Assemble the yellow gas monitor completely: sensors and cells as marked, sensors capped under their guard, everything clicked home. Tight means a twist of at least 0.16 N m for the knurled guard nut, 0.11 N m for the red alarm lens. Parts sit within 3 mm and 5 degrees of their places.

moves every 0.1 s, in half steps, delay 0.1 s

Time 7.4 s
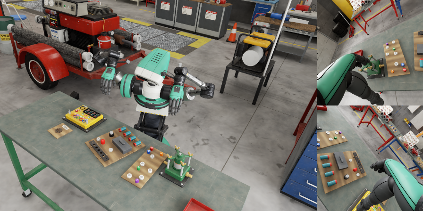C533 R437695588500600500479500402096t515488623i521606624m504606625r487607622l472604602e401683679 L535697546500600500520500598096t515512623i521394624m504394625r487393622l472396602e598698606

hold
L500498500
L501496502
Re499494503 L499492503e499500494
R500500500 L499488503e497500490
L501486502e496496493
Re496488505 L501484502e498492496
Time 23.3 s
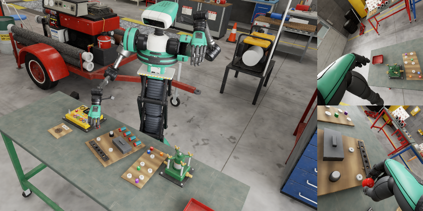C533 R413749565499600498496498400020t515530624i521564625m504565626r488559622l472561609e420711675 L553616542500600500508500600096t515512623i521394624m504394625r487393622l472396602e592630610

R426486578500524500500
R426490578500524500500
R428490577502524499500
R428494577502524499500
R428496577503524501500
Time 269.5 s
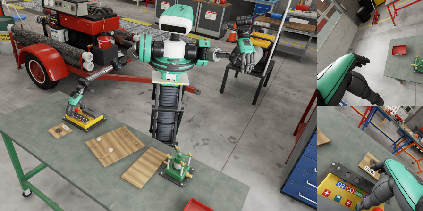C533 R374751594503600496443498418088t515497624i521598626m504601626r487600622l472598605e432696687 L610616528500600500488500599096t515512623i521394624m504394625r487393622l472396602e634630603

R531478469503500501500t500512500i500495499m500489500r500489500l500492503
R546486455t500513500i500494499m500488500r500489500l500491502
R555496445t500514500i500491500m500488500r500488500l500488501
R557504442t500506500i500491500m500488500r500488500l500491500e496510475
R557510442501500502500t500503500i500490500m500489500r500489500
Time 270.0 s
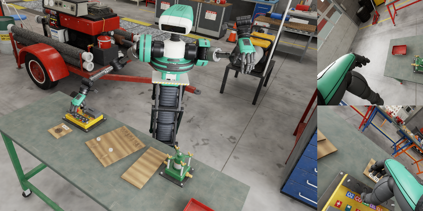C533 R384748584502600497443499418053t515517624i521585626m504583626r487582622l473582611e431697683 L610616528500600500488500599096t515512623i521394624m504394625r487393622l472396602e634630603

R558516444t500502500i500490500m500494500r500495500l500500499
R558516444500498500500i500496500m500496500r500497500l500498499
R558520444500498500500t500499500i500498500m500499500l500497500
R556522445t500504499i500497499m500497499l500497500
R556526445501500502500t500501500m500499500
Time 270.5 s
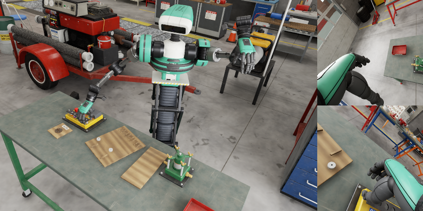C533 R400752569501600498444499417042t515518624i521576626m504574626r487574622l473577609e432702672 L610616528500600500488500599096t515512623i521394624m504394625r487393622l472396602e634630603

R555528445t500504499i500497499m500499499
R556530447500498500500t500509499i500495500m500498500
R554530448500498500500t500500501i500500501m500501500
R547530456t500498501
R537528464501500502500t500495501i500502500
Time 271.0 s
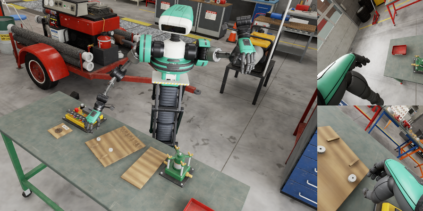C533 R414760555501600499444500417033t515524624i521572626m504572625r487574622l473576609e438708660 L610616528500600500488500599096t515512623i521394624m504394625r487393622l472396602e634630603

R526524477
R516518487
R506512494
hold
hold
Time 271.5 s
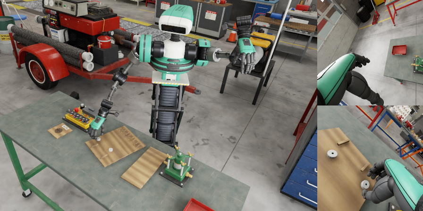C533 R419765550500600500444500417038t515520625i521573625m504573625r487574622l473576609e441710656 L610616528500600500488500599096t515512623i521394624m504394625r487393622l472396602e634630603

hold
hold
R498506501
R497512504
R497518504
R498518501t500504500i500497500m500497500r500497500l500498500
